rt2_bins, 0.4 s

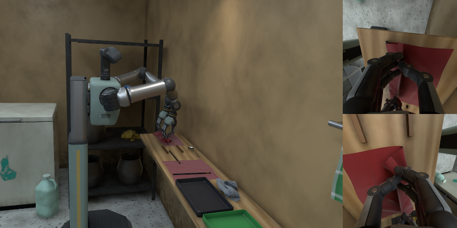R 490 27 53, -24 0 -97, -97 5 24, 0, tips 0 -6 144, 23 -3 144, 0 10 149, -23 -1 145. L 497 199 54, -23 0 -97, 97 2 -23, 0, tips 0 5 143, 23 -2 144, 0 -11 147, -23 -3 145. Base. Camera -91 -1903 691, 29 93 -23, 96 -29 6

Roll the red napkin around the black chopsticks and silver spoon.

0 136 127 116 128 133 129 255 128 128 128 128 128 128 128 128 128 128 128 128 135 128 118 127 132 128 255 128 128 128 128 128 128 128 128 128 128 128 128 128 128 128
